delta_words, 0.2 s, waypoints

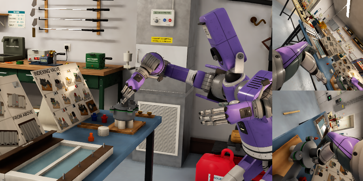R -39 358 1646, -53 84 14, -24 1 -97, 20, tips 16 22 124, 15 70 125, 6 45 63, -10 43 55. L 277 292 1249, -67 18 72, 70 -17 70, 96, tips 15 12 123, 21 -106 124, 4 -106 125, -13 -107 122. Base. Camera 1373, 1 18 98, 100 -3 0

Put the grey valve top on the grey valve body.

R right 1 down 5 close 15t500510498i501490498m500500500r500500500 L right 0
